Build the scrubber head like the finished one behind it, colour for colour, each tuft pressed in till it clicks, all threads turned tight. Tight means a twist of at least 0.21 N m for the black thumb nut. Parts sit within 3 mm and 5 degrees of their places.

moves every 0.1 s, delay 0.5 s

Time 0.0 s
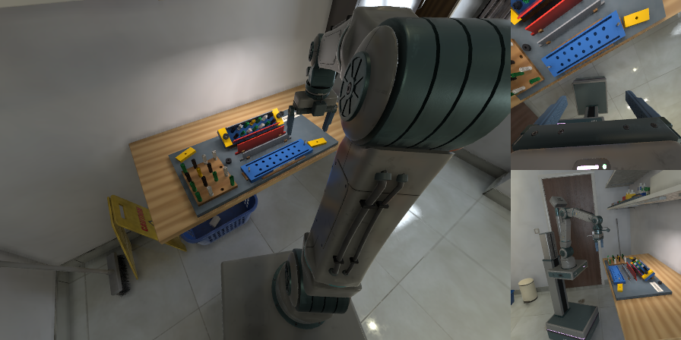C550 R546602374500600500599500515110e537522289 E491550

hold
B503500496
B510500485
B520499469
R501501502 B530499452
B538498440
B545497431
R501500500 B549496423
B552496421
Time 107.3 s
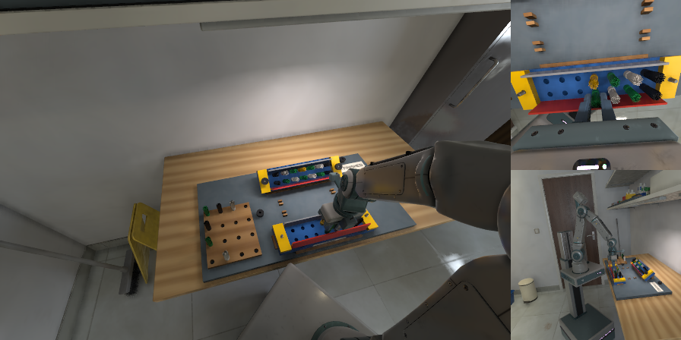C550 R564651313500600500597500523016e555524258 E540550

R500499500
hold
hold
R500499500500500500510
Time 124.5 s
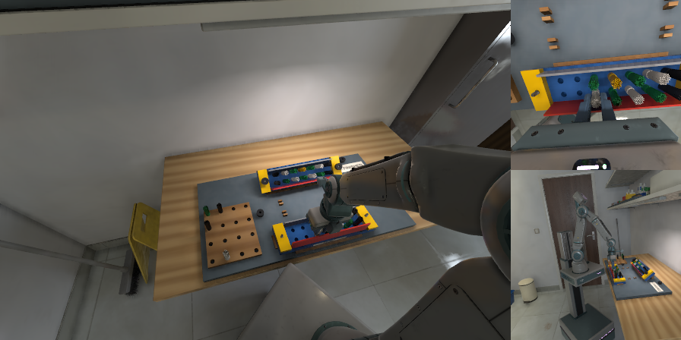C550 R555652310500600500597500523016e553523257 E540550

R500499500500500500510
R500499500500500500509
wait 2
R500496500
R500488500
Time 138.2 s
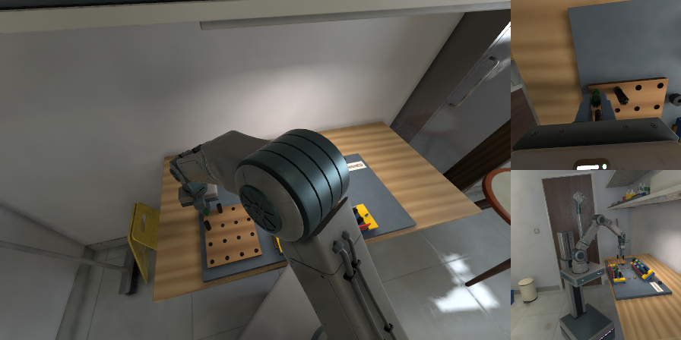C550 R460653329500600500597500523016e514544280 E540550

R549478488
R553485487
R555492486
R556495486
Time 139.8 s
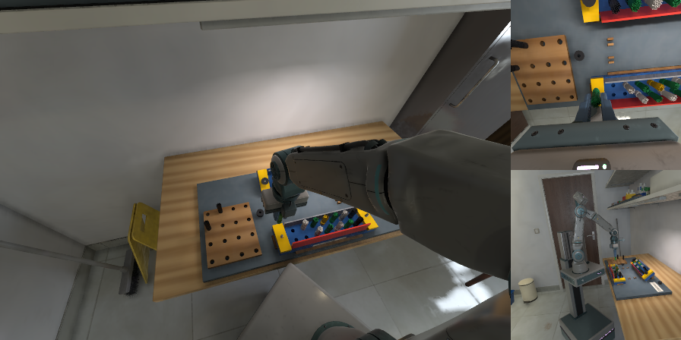C550 R530635312500600500597500523016e550521246 E540550

R502510499
R500506500
hold
R500500500
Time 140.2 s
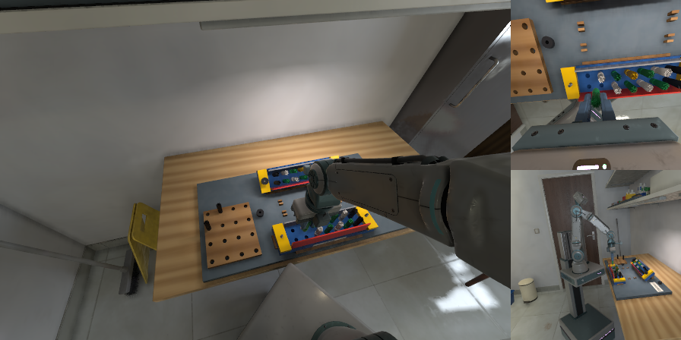C550 R545639308500600500597500523016e553521243 E540550

hold
hold
R499507500
R499514500
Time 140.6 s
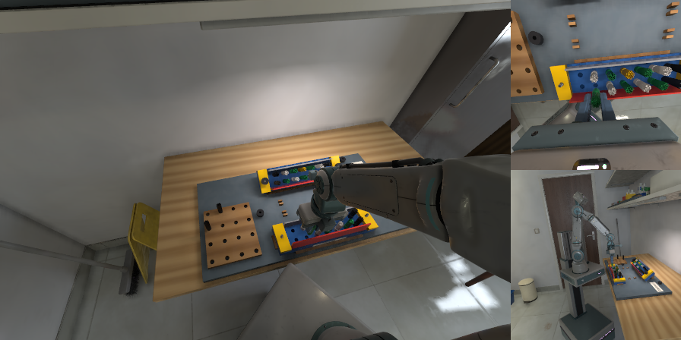C550 R546642308500600500597500523016e553521245 E540550

R499517500
R500515500
R500513499
R500513500
R500514500
R500516500
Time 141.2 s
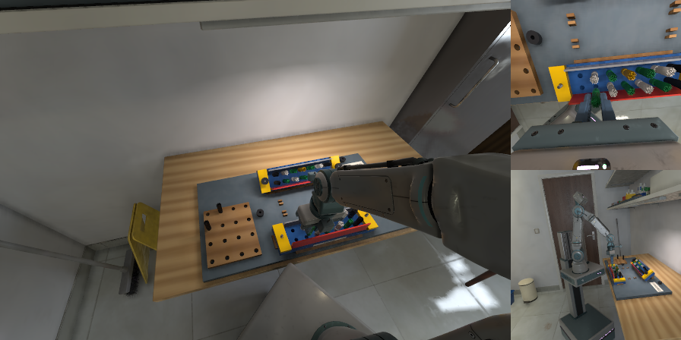C550 R546645308500600500597500523016e552522249 E540550

R500511500
R500509500
R500505500
R500500500
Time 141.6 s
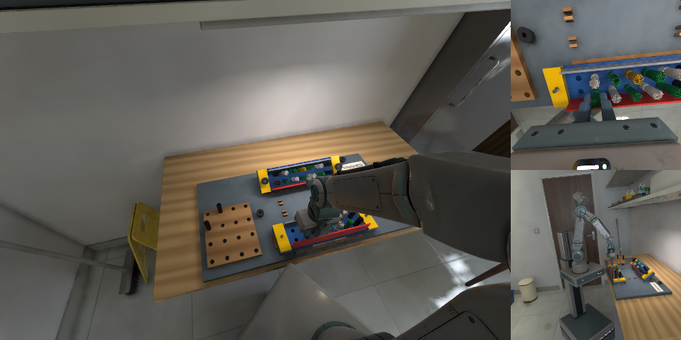C550 R546651308500600500597500523016e551523254 E540550

R500499500
hold
hold
R500499500500500500510
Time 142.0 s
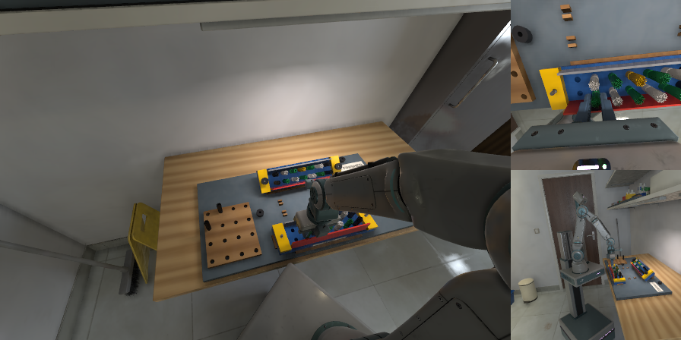C550 R546652308500600500597500523016e551523255 E540550

R500499500500500500509
hold
hold
R500498500
R500491499
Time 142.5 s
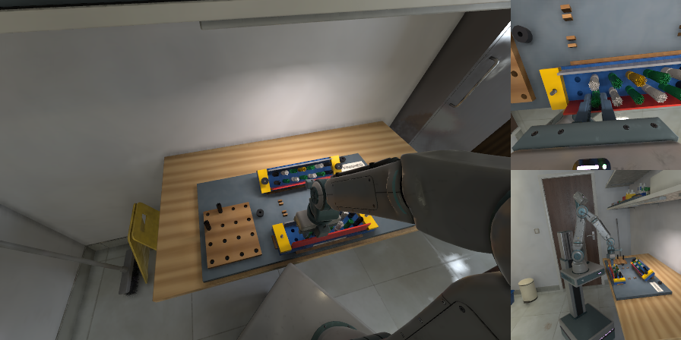C550 R546651308500600500597500523025e551523254 E540550

R500483500
R497477500
R492477502
R478483507
R464491512
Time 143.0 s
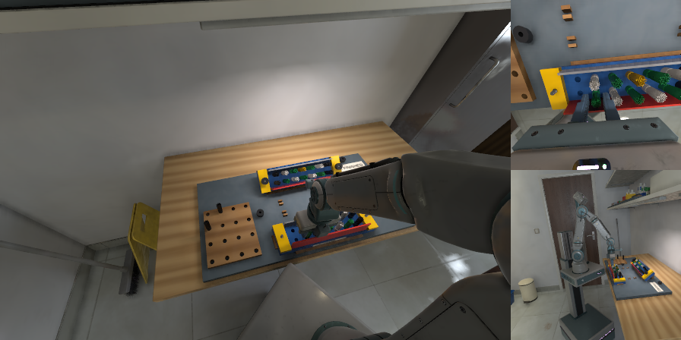C550 R546650308500600500597500523025e552522253 E540550

R452498516
R448500518
R447502518e479507525
R447503518
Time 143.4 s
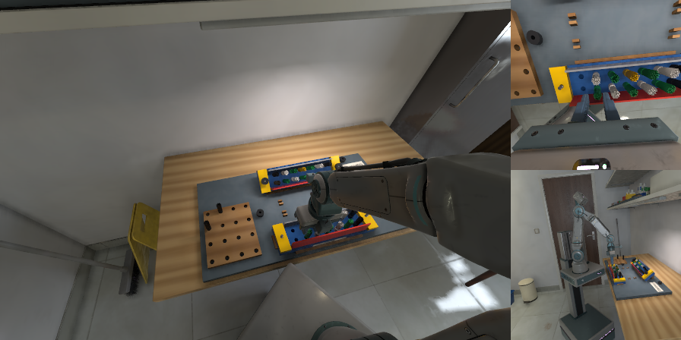C550 R544642308500600500597500523025e552521246 E540550

R446504517
R447504517
R447504517
R447504518
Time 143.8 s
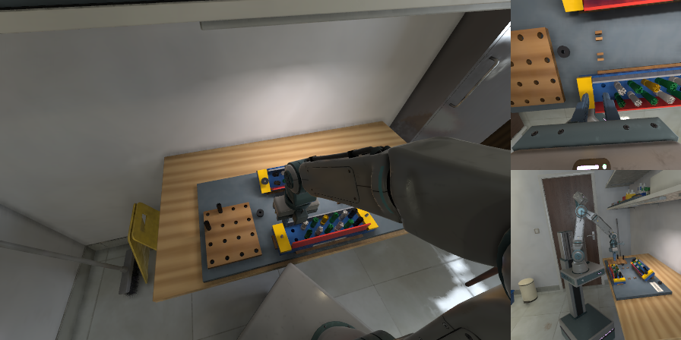C550 R525641315500600500597500523025e546523255 E540550

R446504517
R448504517
R452504515
R460503514
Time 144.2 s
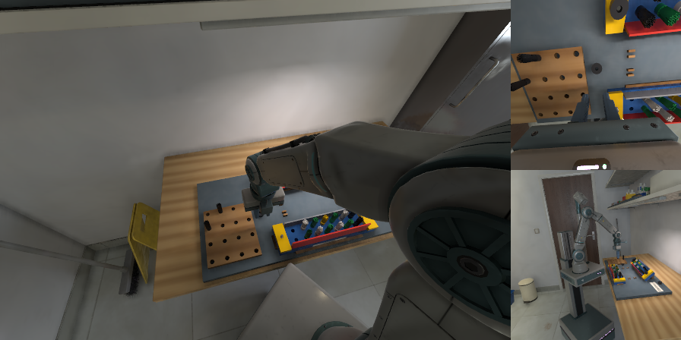C550 R501643322500600500597500523025e537528265 E540550

R471502509
R482501506
R492500502
hold
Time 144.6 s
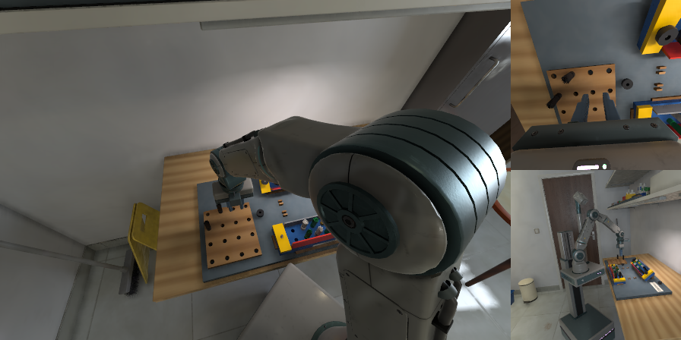C550 R480645329500600500597500523025e526534274 E540550

hold
hold
R500500500
R500505501
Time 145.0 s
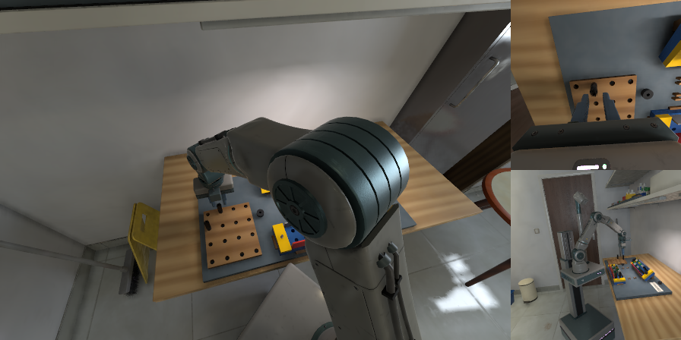C550 R471645332500600500597500523025e521538277 E540550

R500513501
R501519501
R501520500
R500515500
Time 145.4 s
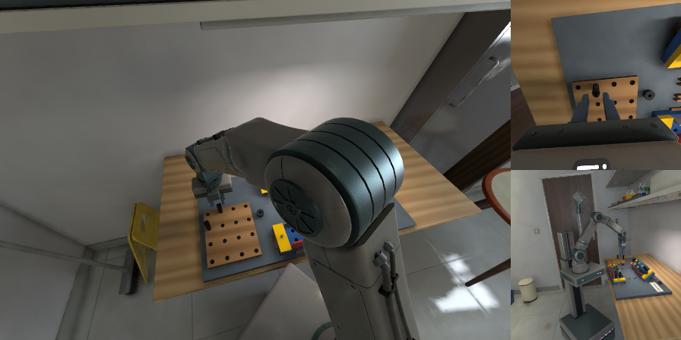C550 R471645332500600500597500523025e521538277 E540550

R500508500
hold
hold
R500500500500499500475
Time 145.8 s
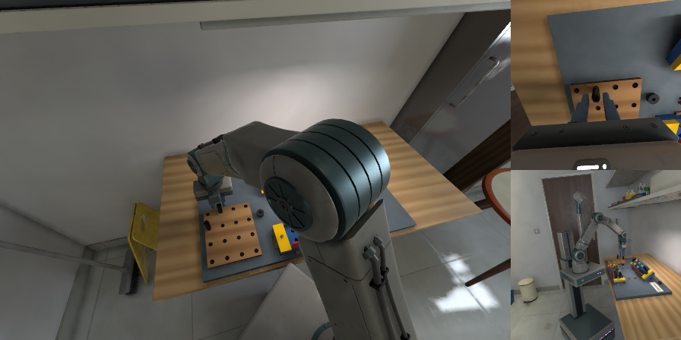C550 R472652332500600500597500523025e519540279 E540550

hold
hold
hold
R500499500
